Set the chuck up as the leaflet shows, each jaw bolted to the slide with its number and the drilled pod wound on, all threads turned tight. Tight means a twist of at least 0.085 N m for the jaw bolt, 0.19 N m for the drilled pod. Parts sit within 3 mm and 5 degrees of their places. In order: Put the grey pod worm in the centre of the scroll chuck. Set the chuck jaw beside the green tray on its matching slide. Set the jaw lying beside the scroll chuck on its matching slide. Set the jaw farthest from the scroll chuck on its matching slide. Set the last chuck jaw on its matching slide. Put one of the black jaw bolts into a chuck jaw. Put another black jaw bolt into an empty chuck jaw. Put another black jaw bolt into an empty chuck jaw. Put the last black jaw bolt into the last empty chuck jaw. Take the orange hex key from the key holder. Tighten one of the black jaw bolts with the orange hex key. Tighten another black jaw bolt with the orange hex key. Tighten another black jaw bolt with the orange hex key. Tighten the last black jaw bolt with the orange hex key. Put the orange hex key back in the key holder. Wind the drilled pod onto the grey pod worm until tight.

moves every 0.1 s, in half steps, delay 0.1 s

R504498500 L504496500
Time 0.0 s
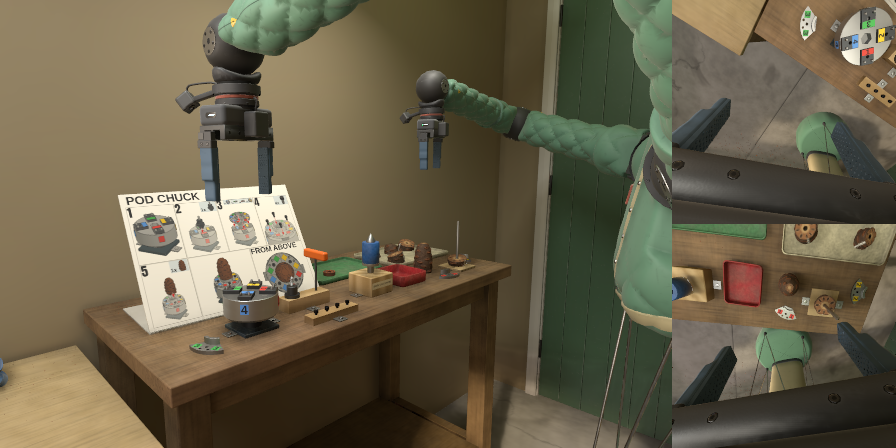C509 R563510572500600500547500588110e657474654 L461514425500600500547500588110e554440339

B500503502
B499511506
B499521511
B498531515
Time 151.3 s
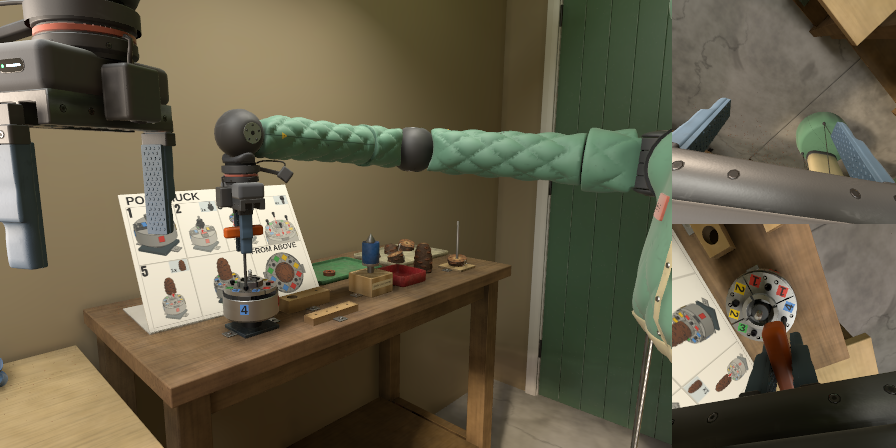C509 R453544463500600500543500410015e549495547 L455515334500600500530500595110e563440267

R502498502500616500500
R502498502500618500500
R504496502500620500500
R504496502500618500500
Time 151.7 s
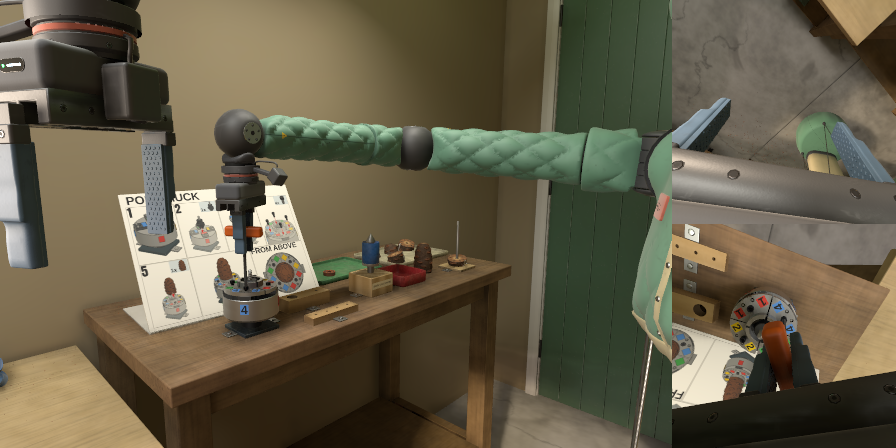C509 R453544463500600500462500407015e549494547 L455514334500600500530500595110e563440267

R504496502500616500500
R502496502500616498500
R504496502500616498500e491494482
R504496502500616500500
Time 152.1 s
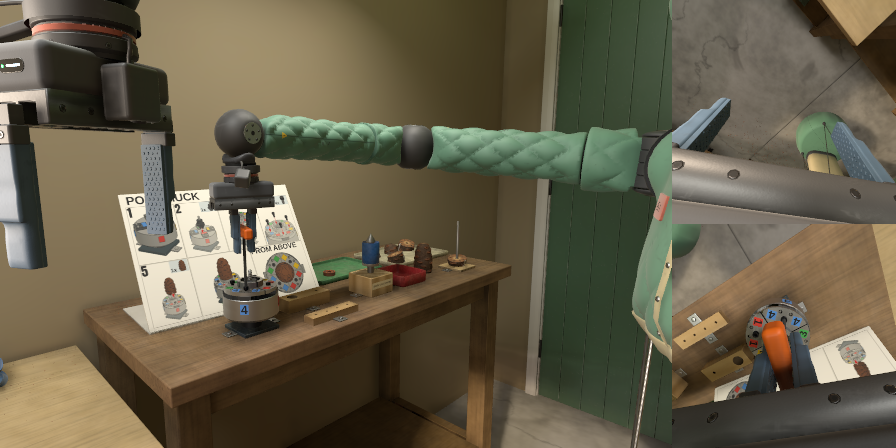C509 R453544463500600500406500466015e549494547 L455514334500600500530500595110e563440267

R504492500500576500500
R504486502500528500500
R502484502500468500500
R502490502500420500500
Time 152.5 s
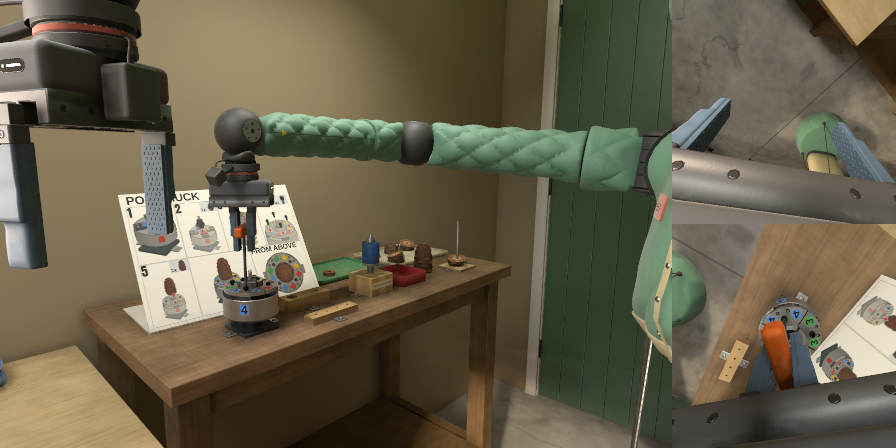C509 R453542463500600500400500506015e550491547 L455514334500600500530500595110e563440267

R502496500500392500500
R502496500500386500500
R504496502500386502500
R504496502498388502500
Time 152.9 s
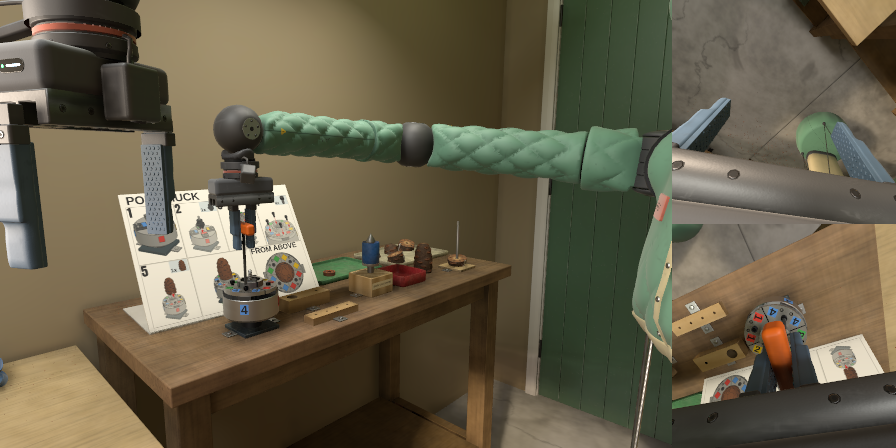C509 R453542463500600500423500437015e549492547 L455515334500600500530500595110e563440267

R504498502498388500500
R502496502500388500500
R502496500500386500500
R502496500500386500500
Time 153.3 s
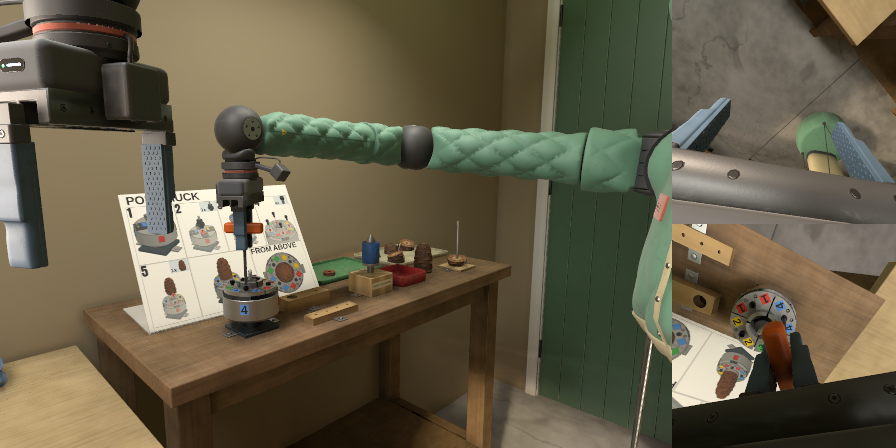C509 R453542463500600500503500400015e549494547 L455514334500600500530500595110e563440267

R504498500500386502500
R504496502500384502500
R504496502500386500500
R502496502500386500500
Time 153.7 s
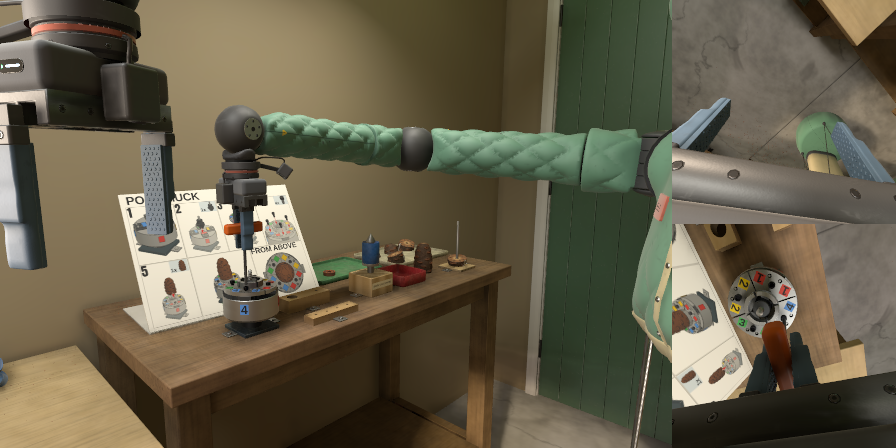C509 R453542463500600500568500426015e549495547 L455515334500600500530500595110e563440267

R502498500500386500500
R502498502500386500500
R504498502500386500500
R504496502500384500500
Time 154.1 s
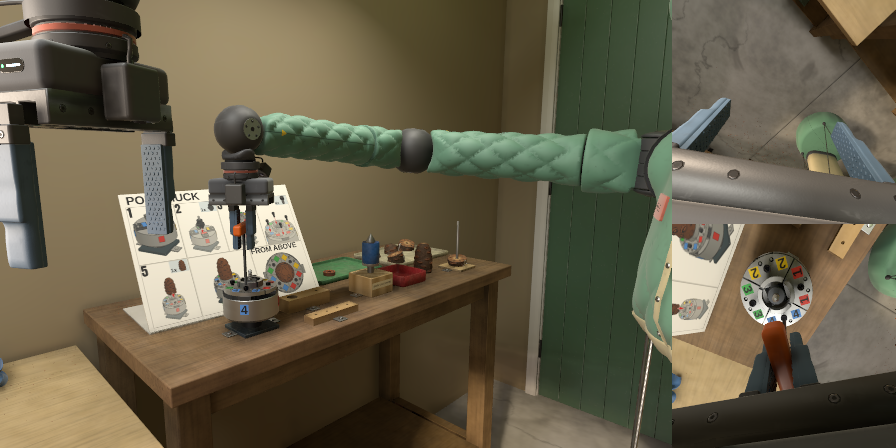C509 R453542463500600500600500509015e549496547 L455515334500600500530500595110e563440267

R504496502500386500500
R504496502500388500500
R504496502500388500500
R502496500500384500500
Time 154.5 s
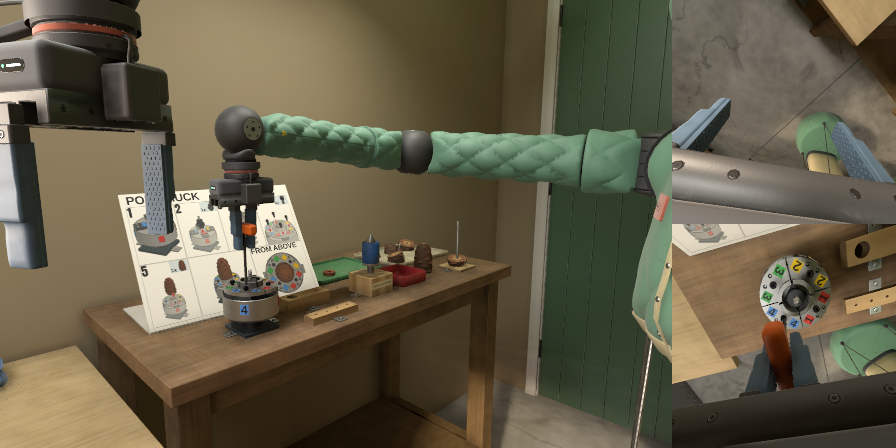C509 R454542463500600500562500578015e549497547 L455514334500600500530500595110e563440267

R502496500500386500500
R502496502500384500500
R504496502500386500500
R504496502500384500500
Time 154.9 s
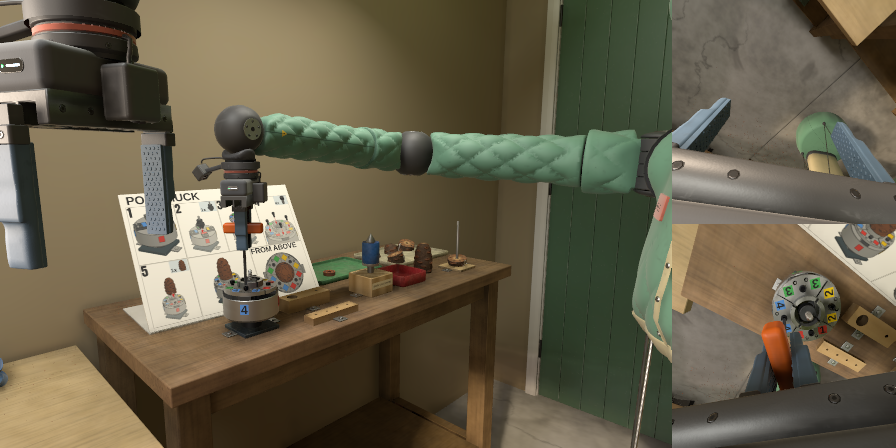C509 R453542463500600500496500600015e549498547 L455515334500600500530500595110e563440267

R504500502500414500500
R502506502500470500500
R502510502500510500500
R502506500500514500500
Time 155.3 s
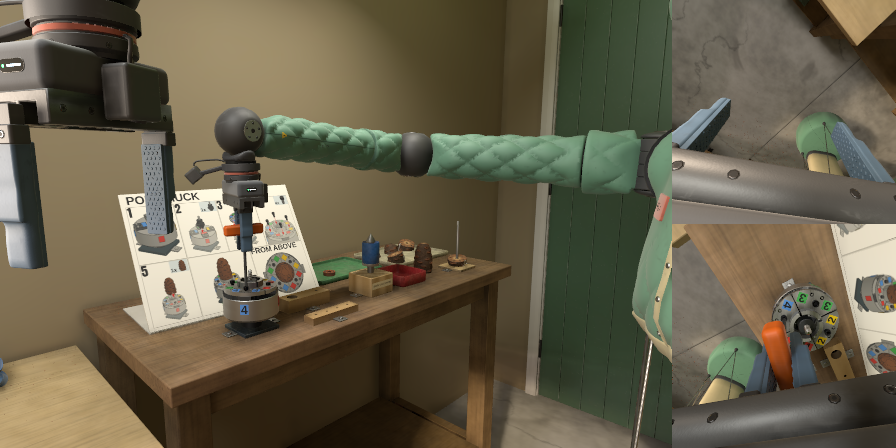C509 R453543463500600500455500590015e549499547 L455514334500600500530500595110e563440267

hold
hold
R504498502500548500500e493498486
R504496502500594500500
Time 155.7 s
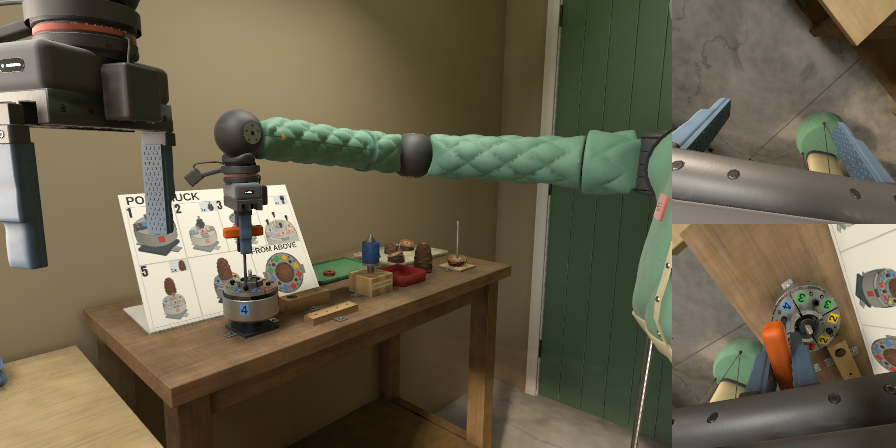C509 R453544463500600500459500591015e549499547 L455514334500600500530500595110e563440267

R504496502500616500500
R502496502500616500500
R504496502500618500500
R504496502500616500500
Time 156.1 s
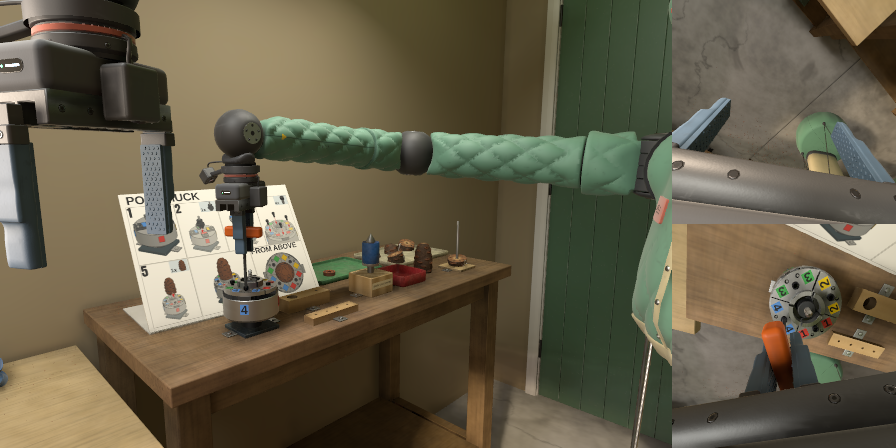C509 R453544463500600500539500592015e549498547 L455515334500600500530500595110e563441267

R504496502500616500500
R502496502500620500500
R502496502500618500500
R502496502500616500500
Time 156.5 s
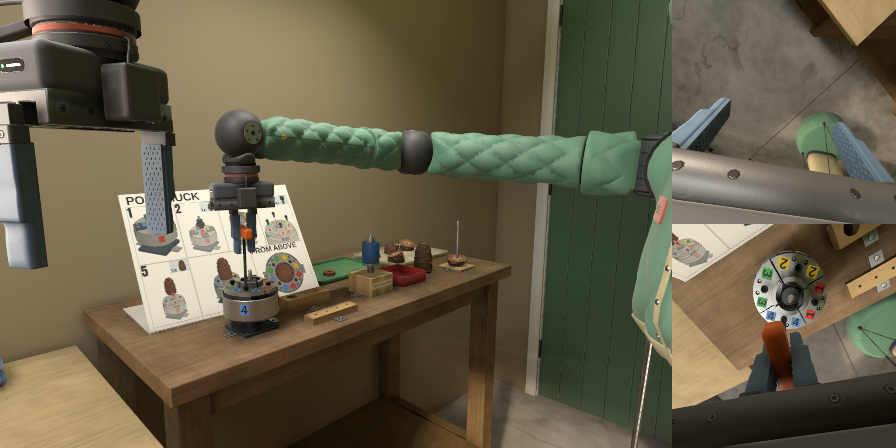C509 R453544463500600500597500524015e549497547 L455514334500600500530500595110e563441267

R504496502500618500500
R504496502502616500500
R504496502502616500500
R502496502500616500500
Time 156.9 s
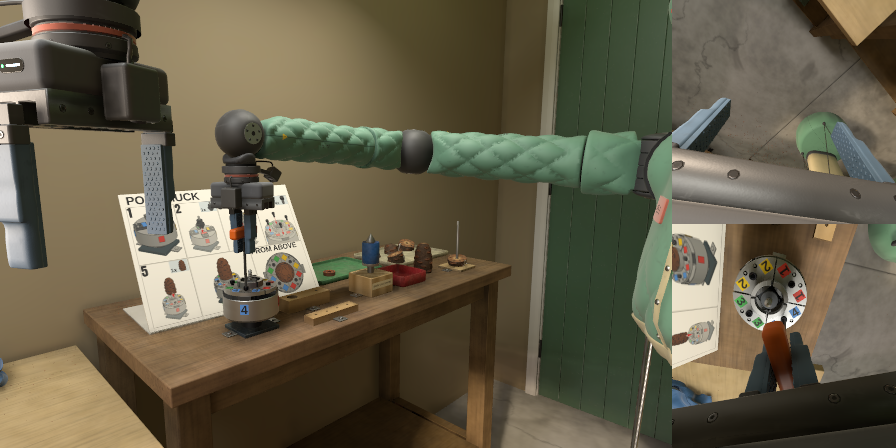C509 R453544463500600500588500453015e549497547 L455515334500600500530500595110e563441267

R502496502500618500500
R504496502500618500500
R504496502500618500500
R504496502500618500500
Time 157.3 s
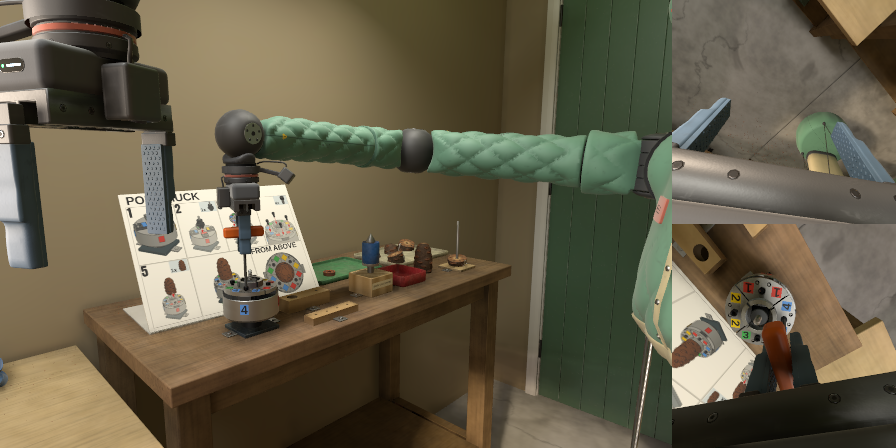C509 R453544463499600500524500403015e549496547 L455514334500600500530500595110e563441267

R504496502500616498500
R504496502500618498500
R504496502500618498500
R504496502500618498500
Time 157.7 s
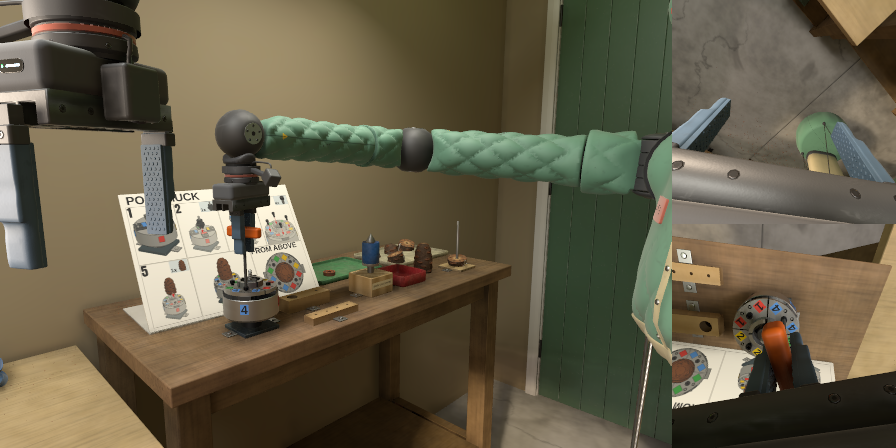C509 R453544463499600500445499416015e550495548 L455515334500600500530500595110e563441267

R504496500500620500500
R504496500500618500500
R504496500500616500500
R502492502500578498500
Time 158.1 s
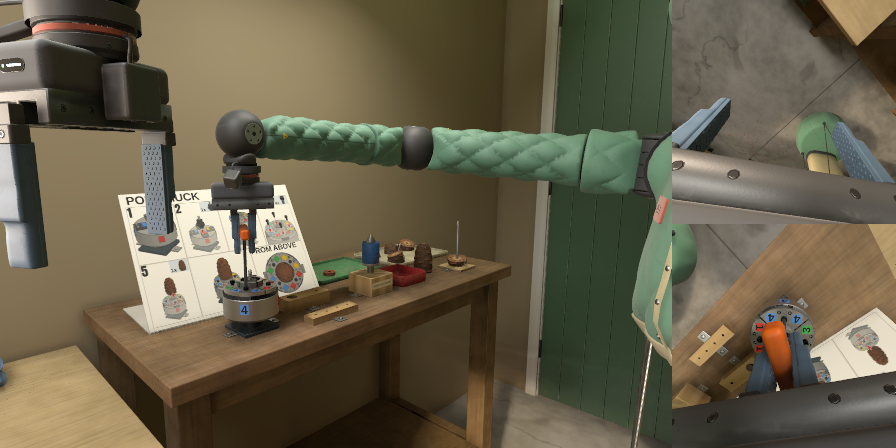C509 R453544463499600500401499485015e550494547 L455514334500600500530500595110e563441267

R502486502500530498500
R502484502500466500500
R504490502500418502500
R504494502500392500500
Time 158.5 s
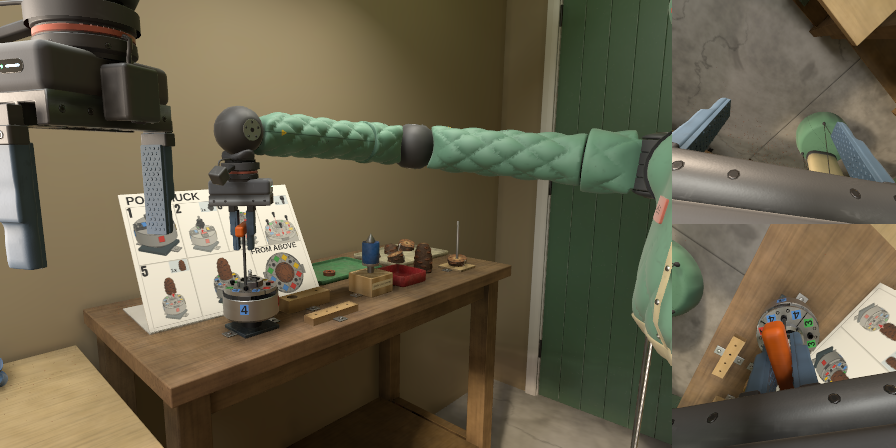C509 R453542463500600500400500491015e549493547 L455515334500600500530500595110e563441267

R504498502500388500500e489508485
R502498500500384500500
R502498500500384500500
R504498500500386500500
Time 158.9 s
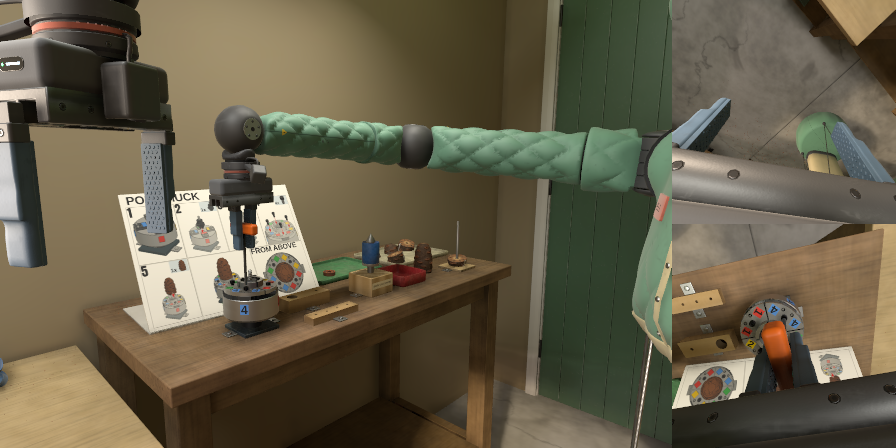C509 R453542463500600500437500422015e549493547 L455514334500600500530500595110e563440267

R502494502498386500500
R502494502498384500500
R504496502500384500500
R504496500500386502500
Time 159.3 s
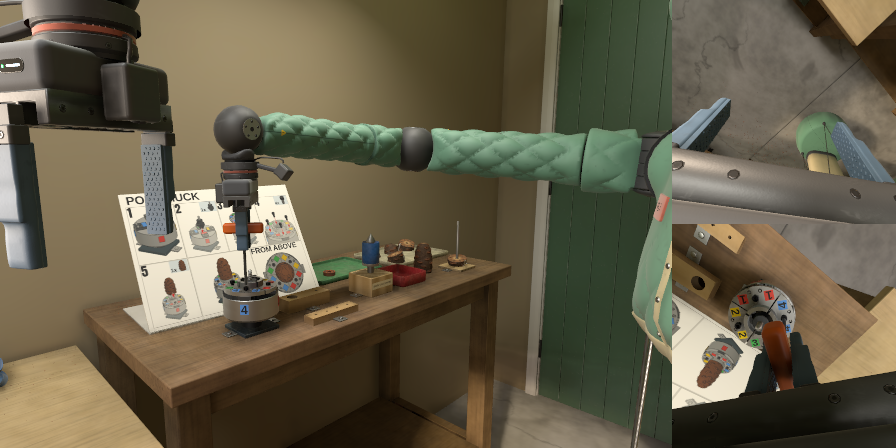C509 R453542463500600500513500401015e549495547 L455515334500600500530500595110e563440267

R504496500500386502500
R502498502500384500500
R502498502500386500500
R502498502500386500500
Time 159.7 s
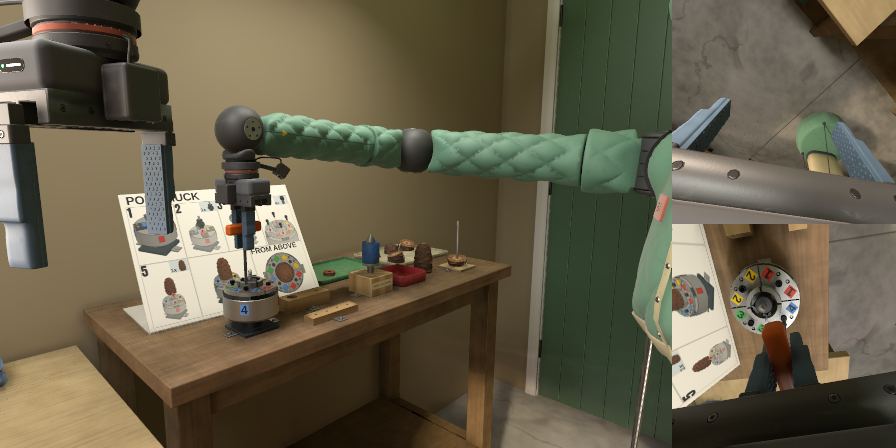C509 R453542463500600500581500442015e549496547 L455514334500600500530500595110e563440267

R504496502500388500500
R504496502500384500500
R504496502500386500500
R504496502500386500500
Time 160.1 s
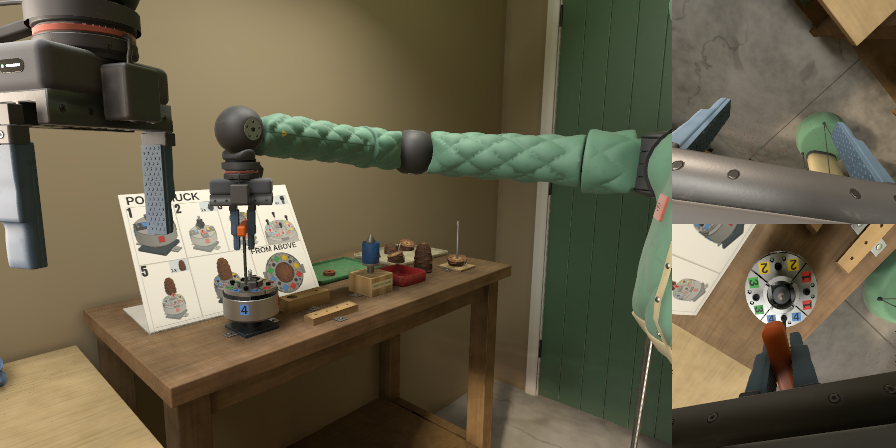C509 R453542463500600500596500528015e549497547 L455514334500600500530500595110e563440267

R504496500500384500500
R502496500500388500500
R502496502500386500500
R502496502500384500500
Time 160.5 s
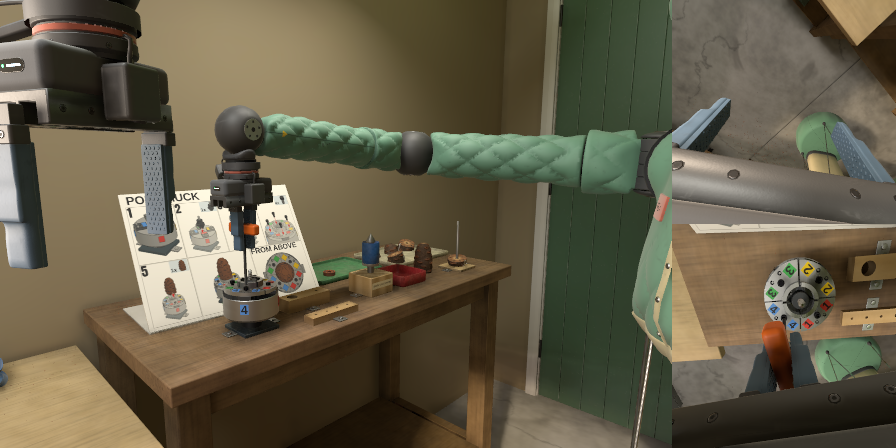C509 R453542463500600500554500584015e549498547 L455514334500600500530500595110e563440267

R504496502500384500500
R504496502500386500500
R502496502500388500500
R502500502500414500500
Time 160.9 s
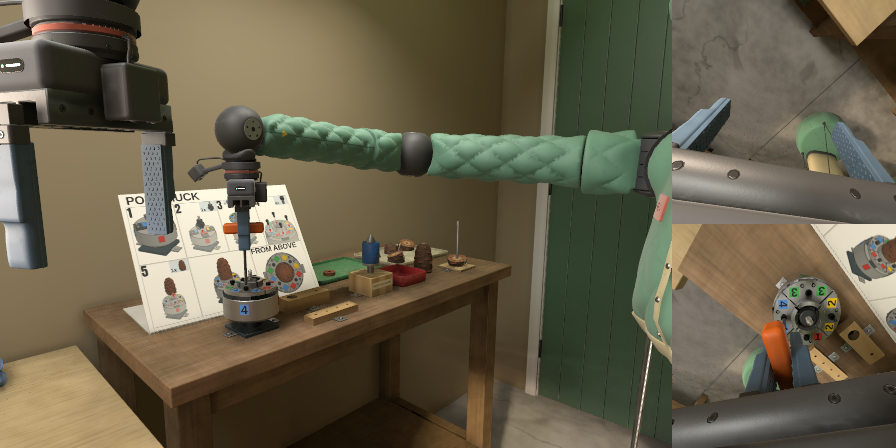C509 R454542463500600500476500597015e549498547 L455515334500600500530500595110e563440267

R502508500500470500500
R504510502500510500500
R504506502
hold
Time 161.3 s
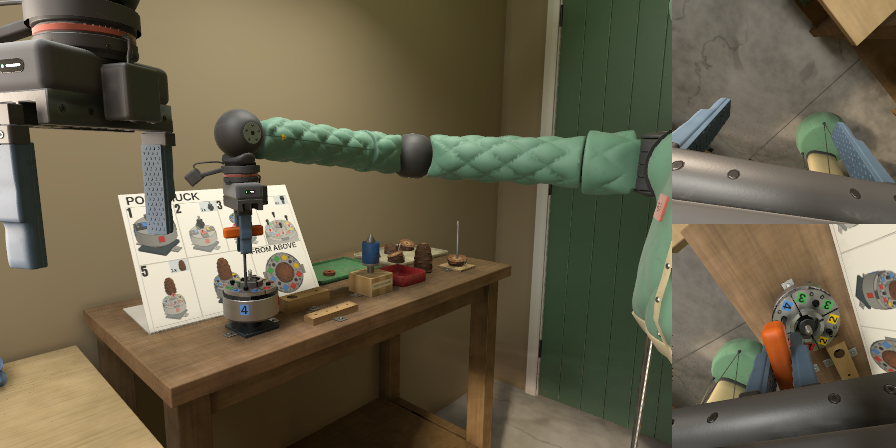C509 R453544463500600500457500590015e549499547 L455515334500600500530500595110e563440267

R504498502500502500500
hold
hold
R502498500500546500500e493498486
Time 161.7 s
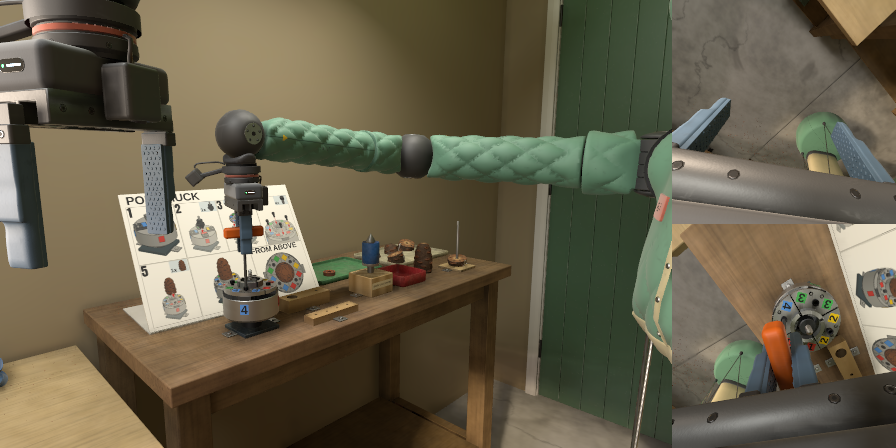C509 R453544463500600500458500591015e549500547 L455514334500600500530500595110e563440267

R502496500500592500500
R502496500500618500500
R502496502500616500500
R502496502500618500500
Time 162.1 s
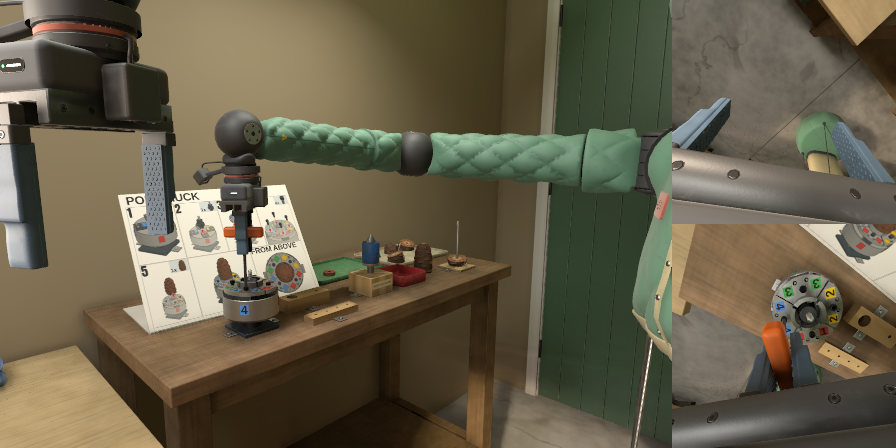C509 R453544463500600500518500598015e549498547 L455515334500600500530500595110e563440267

R504496502500618500500
R504496502500616502500
R504496502500616500500
R502496502500618500500
